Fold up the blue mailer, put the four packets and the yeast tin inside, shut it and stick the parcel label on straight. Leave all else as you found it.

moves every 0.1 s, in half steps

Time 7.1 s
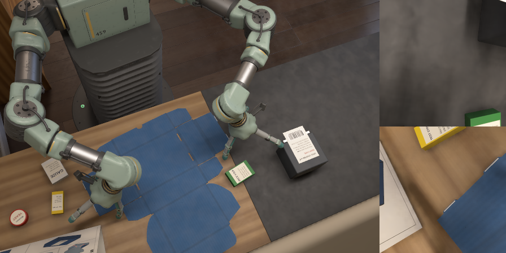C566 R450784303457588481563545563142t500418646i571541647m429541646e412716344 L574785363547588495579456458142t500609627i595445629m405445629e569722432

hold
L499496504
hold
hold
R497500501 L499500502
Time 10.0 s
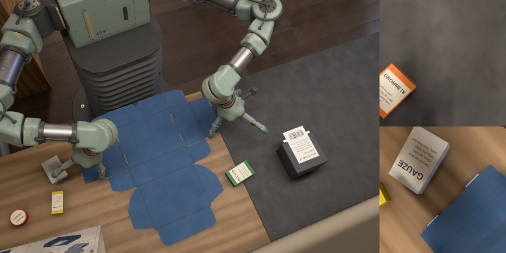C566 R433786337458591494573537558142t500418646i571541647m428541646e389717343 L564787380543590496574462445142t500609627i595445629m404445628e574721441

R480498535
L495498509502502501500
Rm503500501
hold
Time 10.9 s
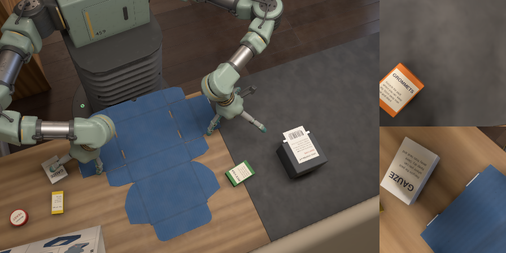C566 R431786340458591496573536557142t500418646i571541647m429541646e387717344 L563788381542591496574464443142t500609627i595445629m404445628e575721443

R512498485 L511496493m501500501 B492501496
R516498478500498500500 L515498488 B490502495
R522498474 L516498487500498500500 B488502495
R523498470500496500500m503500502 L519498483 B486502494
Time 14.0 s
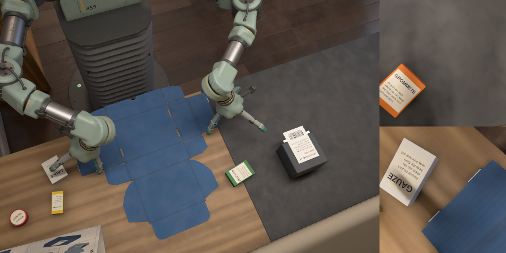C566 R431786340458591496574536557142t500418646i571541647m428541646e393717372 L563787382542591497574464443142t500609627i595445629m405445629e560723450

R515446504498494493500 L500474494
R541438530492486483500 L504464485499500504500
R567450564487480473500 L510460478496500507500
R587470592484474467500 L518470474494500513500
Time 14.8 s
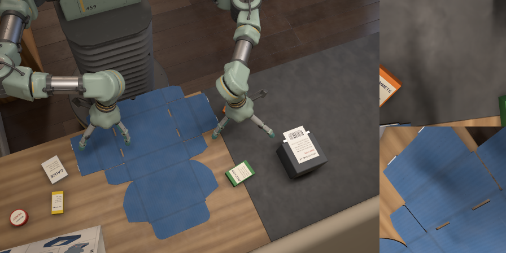C566 R454777360486596477568526568142t500418646i571541647m429541646e391714373 L568783375532594492577469444142t500609627i595445629m405445629e559722450

R602490613482472460500 L531510471491504518500
R594496609482472462500 L527512470491504518500
R585506598481476464500 L521516468491506518500
R560526577479482471500 L514522464491506518500
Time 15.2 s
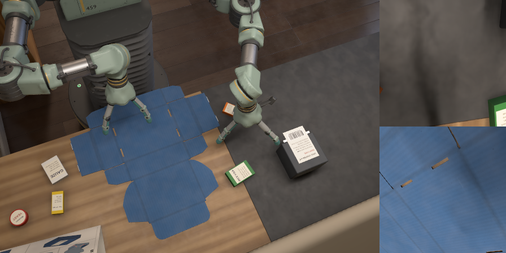C566 R467776374506594468564521574142t500418646i571541647m429541646e396718373 L571785370523596488578474443142t500609627i595445629m405445629e559726448

R535546553479488478500 L504526462491504518500
R514552531483494485500 L494528461493504517500
R503552518488496490500 L485526463494502515500
R499544510489498493500 L477520471495502509500
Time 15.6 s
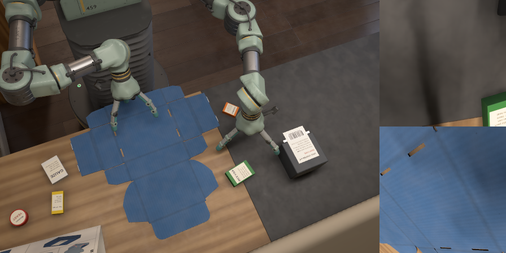C566 R472784380517590459562522575142t500418646i571541647m429541646e400724372 L571790364513598484579480442142t500609627i595445629m405445629e556730444

R496540505489498495500e506522500 L469512477
R498534501491500495500e508512502 L450506478
R498530499491500495500e508506502 L431502473
R499520498493500496500 L412500465
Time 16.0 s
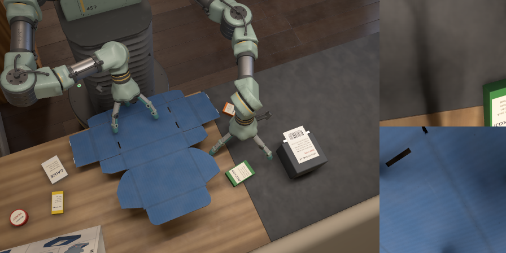C566 R472789381519587455562524574142t500418646i571541647m429541646e401726372 L564792360512598483579480442142t500609627i595445629m405445629e553732441

R499510498493500496500 L402498463
L406496464
L417496469
R498502499 L440496477
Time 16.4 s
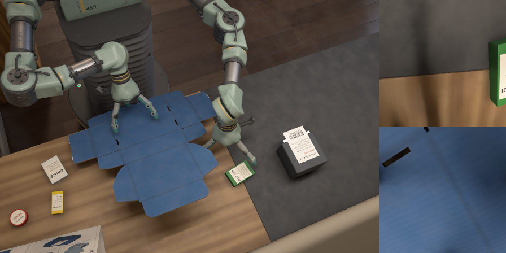C566 R472790380520586454563525574142t500418646i572542646m429541646e401726372 L551791354512598483579480442142t500609627i595445629m405445629e547732436

R499504498503500503500 L461494485
R500508494514500508500 L477494494
R503510490528500512500 L486494498
R503510488536500514500 L492494500
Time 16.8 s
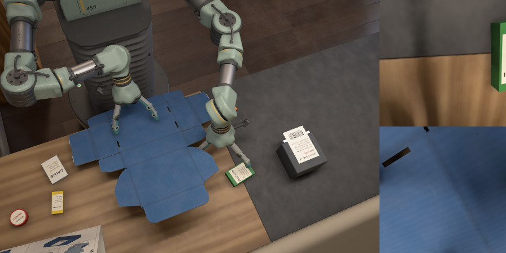C566 R473791380517590461562522576142t500418646i571542646m429541646e401727372 L547791353512598483579480442142t500609627i595445629m405445629e544731434

R503510490536500514500i499499500 L494494500
R503508490532500513500m500501501 L494492500
R502510492530500512500
R503516490530500512500t500501501 Li501499499
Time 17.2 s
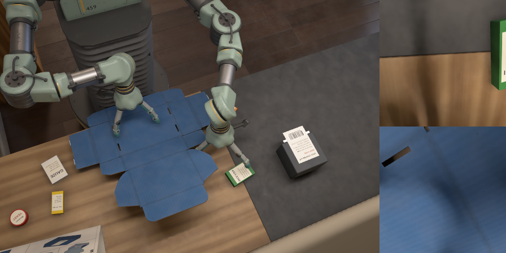C566 R473791379511596476561513578142t500417646i571541646m428541647e400729372 L547791352512598483579480442142t500609627i595446630m406445630e544731433

R503522490532500513500i499499501 L496492501499500502500
R503528490533500515500m501501500 Lm497499498
R503532490535498516500 Li501498498m497499497
R502538492531498515500t500502501 Li501498498m496499496
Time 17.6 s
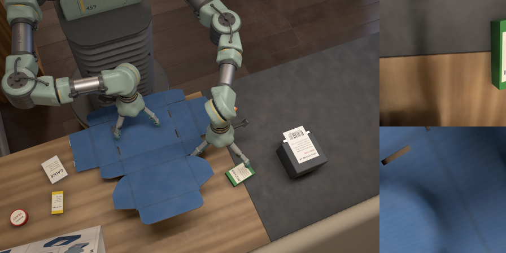C566 R473793378505599491561505579142t500416646i571542646m426540646e401730372 L547791353512598483579480442142t500609627i595445629m409446633e544731433

R501540496528496512500t500503501 L496492499i500499500
R500538500518496509500m505503501 Li501500499m492498492
Rt500505502 Lm489497490
Ri500498501m506504501 Lm488496489
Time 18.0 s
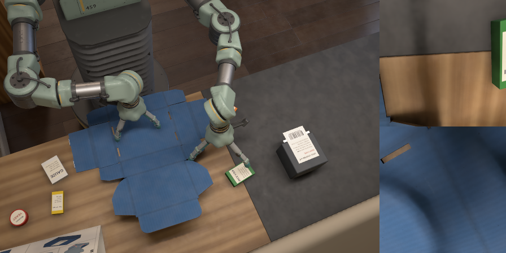C566 R474793377502600498561501579142t500415645i571542646m426539646e403731372 L547790353513598483579479442142t500609627i595445629m411447633e544731433

Rt500506503m507504502 Lm487496489
Rt500507503i500498501 Li501499499m486496488
Rt500507503m508504502 Lm486496487
Rt500508503i499497501m508504502 L493492494497500503500m486496486
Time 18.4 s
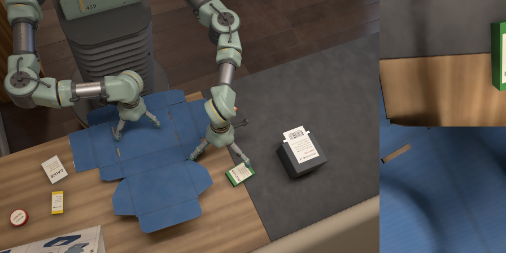C566 R474793377502600497562501578142t500415646i572542646m427540646e403731372 L547791353513598483579479442142t500609627i595445629m408446632e543731433

L491490487493506509500m486496485
Rt500509503m508504502 L487486480488514513500m486496485
Rm509504502 L485482471485522519500m485496483
Rt500510503 L480478466481528524500m484495482
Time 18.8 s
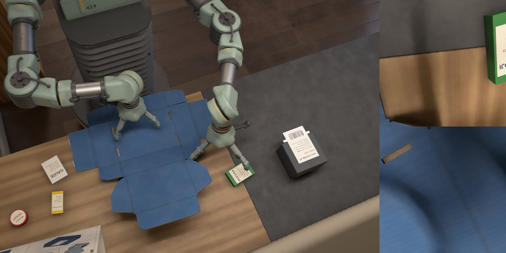C566 R474793377502600497563501578142t500415646i572542646m426540645e403731372 L547790351508597479575480437142t500609627i595445629m409446634e544732433

Rm510504503 L477474464479534525500m483495480
Rt500511504m511505503 L474472468477536525500m483495479
Ri499496501 L470468475477538523500m482494477
Rt500512504m513505503 L468466481478536521500m483494477
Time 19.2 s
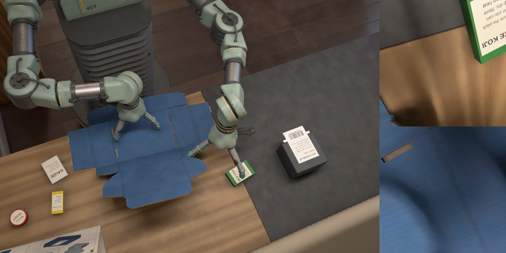C566 R474793376502600497564501577142t500415645i570543647m425540645e402731372 L545788346494595469564480426142t500609627i595445629m409447634e546733435

Ri500495501m514506504 L470470488483528516500m484495478
Rt500514505m515506504 Lm484496479
Rm516506504 Lm484496478
Rt500515505i501494501m517507504 L481484495m483496478
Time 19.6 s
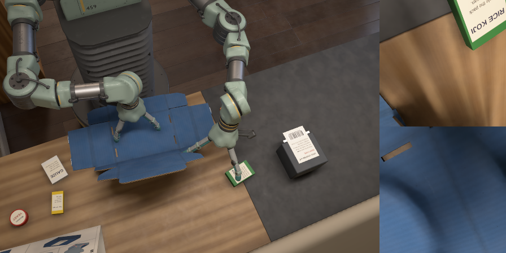C566 R474793376503600497564500576142t500415645i570542647m425540646e402731372 L543786345488593465557477421142t500609627i595445629m411447635e548734437

Lm483495477
Rt500516506m518507504 Lm483495477
Rt500517506i501494501m519507504 Lm483496477
Rm520507504 L486490498504500507500m482496477
Rt500518505i501493500 L487494503509500507500m482496477
Rm521507503 L484496512514498510500m483496477
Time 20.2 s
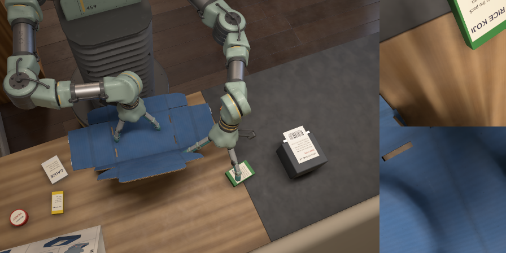C566 R474793376503600497565501576142t500415646i571542646m426541646e402731372 L543786346487593466556478420142t500609627i595445629m410448635e547734436

Rt500518505i500493501 L481498524515494514500m483495477
Rt500519506m522507504 L478498533517490519500m484494477
L476500543519488522500m485493477
Ri499493502m522504504 L475498553525486523500m485492478
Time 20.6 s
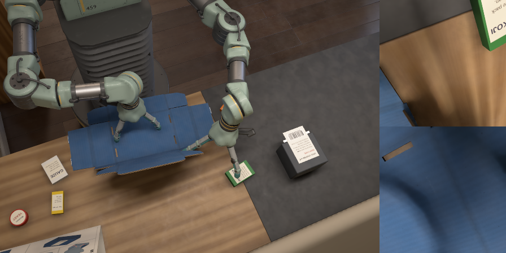C566 R474793376502600497565501576142t500416646i572542646m427544645e402731372 L542787350483595473561488421142t500609627i595445629m407452634e548734436

Rt500511504i497496502m510498504 L471498560528490520500m486492478
Ri492494504m511493505 L473496553525502513500m488490479
Rt500514505i487492505m514490506 L475494537517516507500m489489479
Rt500513504i489493504m514492505 L480494521510520503500m490488480
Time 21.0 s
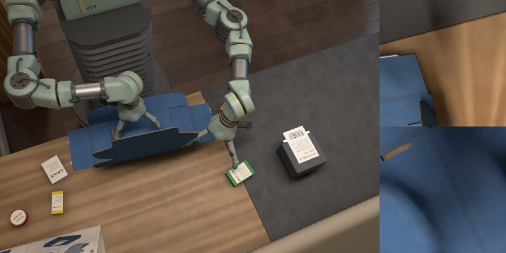C566 R474793376502600497564500577142t500414645i570541646m425541645e402731372 L540788357478596483564501423142t500609627i595445629m404453632e549733438

Rt500511504i493495503m512496505 Lm491488480
Rt500510503i496496502m511498504 L487494503501510502500m491489481
R496536507t500510504i497497502m510499504 Lm490490481
Rt500509503i498497501 Lm490490481
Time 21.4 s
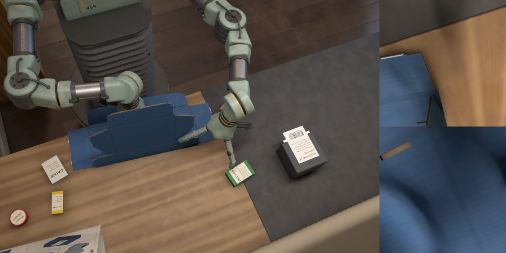C566 R474793377502600498562500578142t500413645i569541647m424539645e402731372 L539788359477596487559503419142t500609627i595445629m404449631e548732437

L489494501m491489481
L488494499499506502500m491489481
L488494490492518498500m491489481
L484492481487532494500m491489481
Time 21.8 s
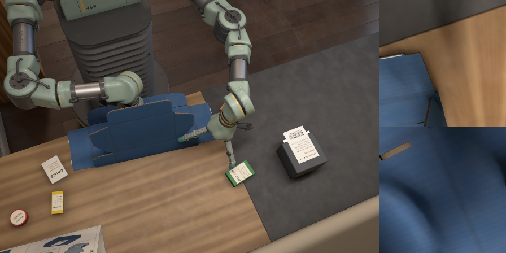C566 R474794377503600498562500578142t500413644i569541647m424539645e402731372 L539788359477596487557503418142t500609627i595445629m405447631e548732437

L483490472482544489500m491490481
L479486469484550481500m490490481
L485484473489548472500m494494486
L486478475493546465500m495494487
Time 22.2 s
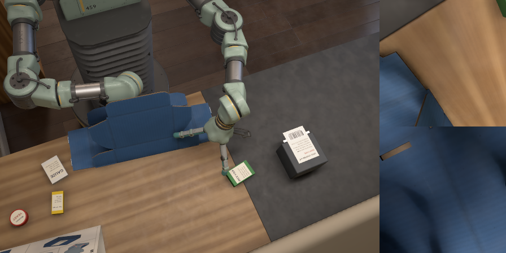C566 R474794377502600498562500578142t500413644i569542647m423539645e403731372 L537786354481597484539492408142t500609627i595445629m399441622e545731434

L492466469493534459500m496495488
L503458459489520456500m497495489
L516462448483502458500m497495489
L529476441478486461500m498496490
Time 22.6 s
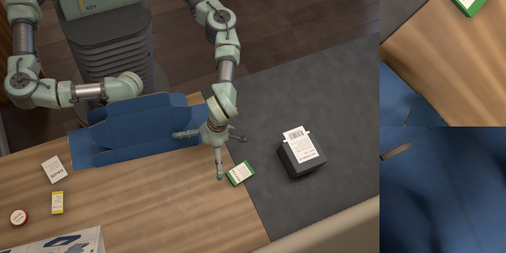C566 R474794377502600499562500578142t500413644i569542647m423539644e403731372 L537781349498598481525482405142t500609627i595445629m396439618e539725430

Rm509499504 L539504457479470469500m498497492
L546528477486456475500m498499492
Ri499497501 L553542504494452486500m497499492
Rt500508503m509500503 L560556525501452490500m498500495
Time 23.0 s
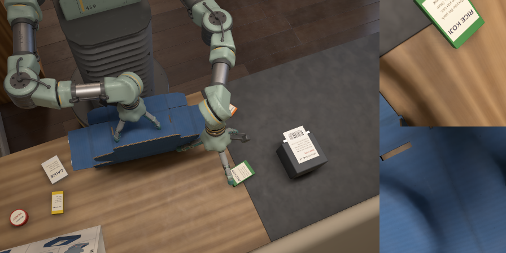C566 R474794377502600499562500579142t500413644i568542646m423539645e403731372 L544782344515596475538471412142t500609627i595445629m396438618e537726429

Ri500498501m508500503 L562546538504456495500m499501496
Rt500507503i501498500m507501502 L561542544505462497500m503503502
Ri501498501m508500503 L546530536504472499500m505504503
Rt500508503i499497501m509500503 L527518522502484499500m504504502
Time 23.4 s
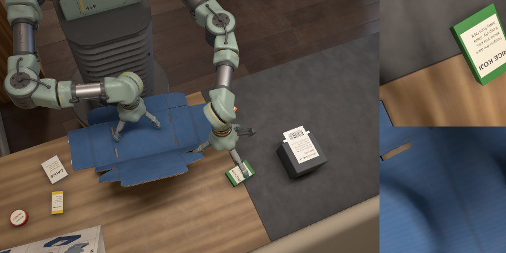C566 R474794377502600499562500579142t500413644i569542646m423539644e403731372 L552788348522596480554471421142t500609627i595445629m398440622e541729431

Rt500509504i497496502m511499504 L512508510m501502500
Rt500511505i495495503m513498505 Lm502502502
Rt500512505i494494503m514497505 Lm502501501
Lm501500500
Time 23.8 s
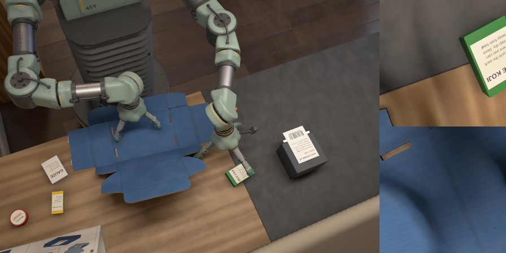C566 R474793377502600499562500578142t500414645i569542647m423539644e403731372 L554790350523596482558472423142t500609627i595445629m406446631e541730431

hold
hold
L500500500m497498496
L501502498
hold
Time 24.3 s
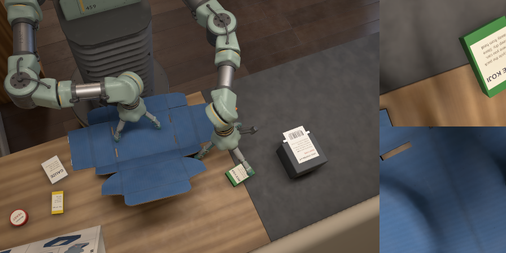C566 R474793377502600499562500578142t500414645i569542647m423539644e403731372 L554790350523596482558472423142t500609627i595445629m408447633e541730431

hold
L500500500
hold
hold
L494490521508492502500
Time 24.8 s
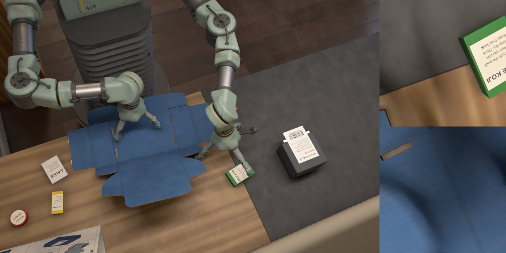C566 R474793377502600499562500578142t500414645i569542647m423539644e403731372 L555790350523596482558472423142t500609627i595445629m408447633e541730431

L489480540516484502500
L482468557524480504500m496498495
L477460560528482506500m496497494
L470454556528488506500m495496492
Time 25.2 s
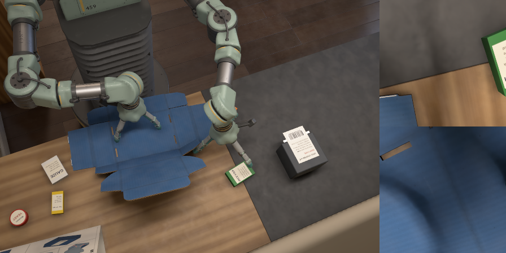C566 R474793377502600499562500578142t500414645i569542647m423539644e403731372 L552786358522597494565481426142t500609627i595445629m407447633e541726431

L460454549524494504500m495496491
L446456539518498503500m495496490
L436464528m495496489
L427474515506500502500m493495487
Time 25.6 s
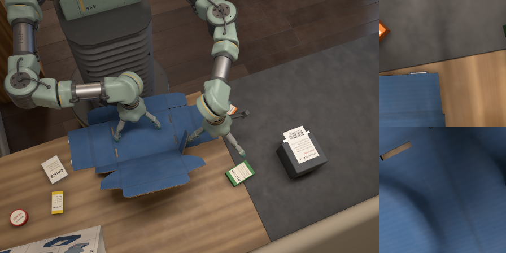C566 R474793377502600499562500578142t500414645i569542647m423539644e403731372 L545780364521598503566488426142t500609627i595445629m405445630e541720432

L423484502m492495485
L422496489m491495484
L426506473m493496485
L436522455m495497488
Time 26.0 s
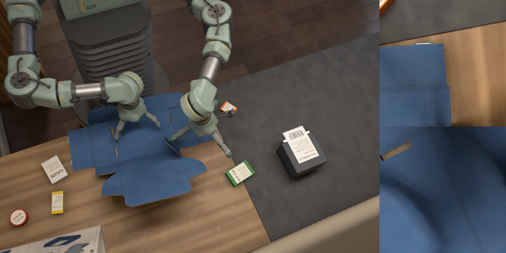C566 R474793377502600499562500578142t500414645i569542647m423539644e403731372 L533779362521598504566489426142t500609627i595445629m398441622e537718429

L447532444m497498490
L465530453m498499492
L481520470m498499492
L493508488m498499492
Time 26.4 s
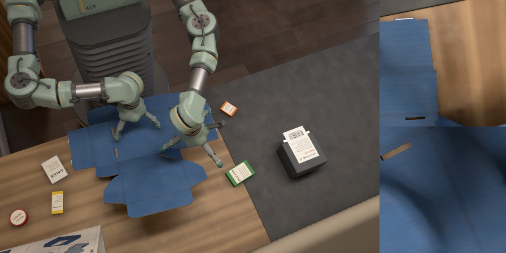C566 R474793377502600499562500579142t500414645i569542647m423539644e403731373 L528783356520598505566490426142t500609627i595445629m397440620e526722423

Lm498500492
Lm498500493
Lm498500493
L500500500m499500493
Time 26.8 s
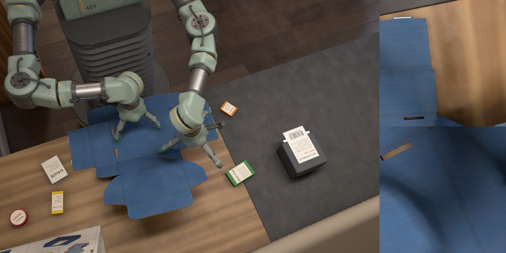C566 R474793377502600499562500579142t500414645i569542647m423539644e403731372 L528783355520598504566489426142t500609627i595445629m397440620e526723422

Rt500516505i490492504m518494507 L500500506m499499493
Rt500529507i473482506m534485509 L505496535500498500500m499499493
Rt500544506i454471503m553474506 L510490569501496498500m499499493e581490545
R495530511505498504500t500548506i448468501m559471504 L515484604501492498500m499499493
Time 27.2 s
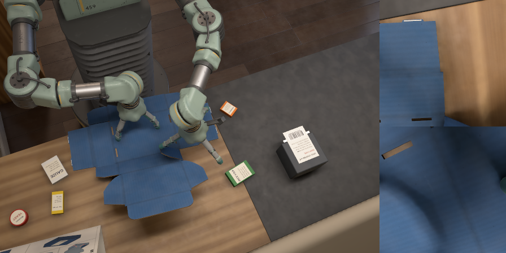C566 R474793377502600498561500579142t500419647i565539648m428537647e403731373 L528783358521598504567489426142t500609627i595445629m397440620e530722425

R492524514505504504500t500545503i450469499m557472501 L512484628501490498500m497499492
R488520513505512505500t500533496i462477492m542478492 L507486639502486501500m504503504
R485506508501518504500t500525494i463479488m532483488 L498490643502480501500m506504507
R491492493499520502500t500536483i459477473m530484476 L487492646502476501500m507504508
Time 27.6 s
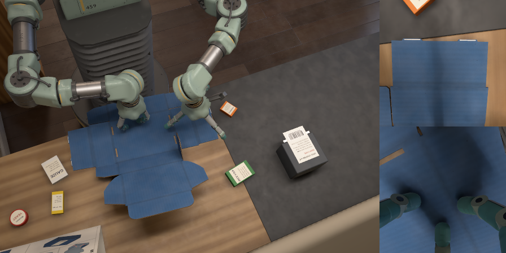C566 R473792379499600500566500576027t500468646i516509644m488506643e403730373 L529781380521598506572488432142t500609627i595445629m403444628e548719437

R500476479499518498500t500529485i473484478m518490482 L476492649502470501500
R508466463499514498500t500496502i516509506m481511507 L468494653501468502500m500500499
R513468452t500474510i527518513m472519513 L463496648501466502500m498499497
R511482460t500471509i529519511m470520511 L472500609501474502500
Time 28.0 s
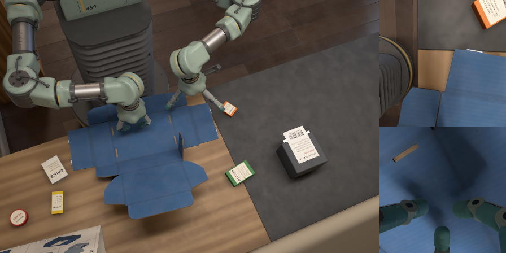C566 R474789373500600500571500571041t500469646i524513645m476513645e403728372 L525780402519598508582489444142t500609627i595445629m407447633e559719449

R507492473500502500500m482511503 Lm497498496
Rt500494499
Rt500499499i503502500
hold
